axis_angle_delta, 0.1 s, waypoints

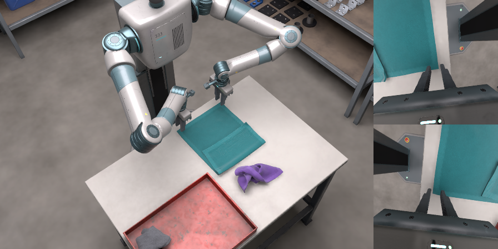R 296 -105 46, -4 -3 -100, 100 0 -4, 31. L 299 155 46, -9 4 -99, -100 0 9, 31. Base. Camera 1274 -698 1690, -48 31 -82, 61 79 -6

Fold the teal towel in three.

right position: -0.1 0.0 -3.3; rotation: 0.56 -0.83 0.00 2.9
left position: -0.1 0.0 -3.3; rotation: -0.43 -0.90 -0.08 6.0
base: 0.0 0.0 0.0
